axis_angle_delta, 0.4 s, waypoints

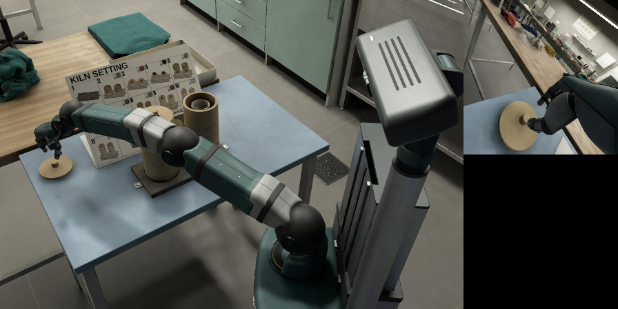R 812 -329 73, 13 -6 -99, 90 -42 14, 19, tips 15 23 124, 16 71 125, 7 43 74. Base. Camera 156 680 1006, 7 -75 -66, -100 -9 0

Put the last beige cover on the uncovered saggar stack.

position: -0.1 0.0 -3.5; rotation: -0.59 0.44 -0.68 0.2; gripper: 2.0; thumb: 0.0 0.0 0.0; index: 0.0 0.0 0.0; middle: 0.0 0.0 0.0
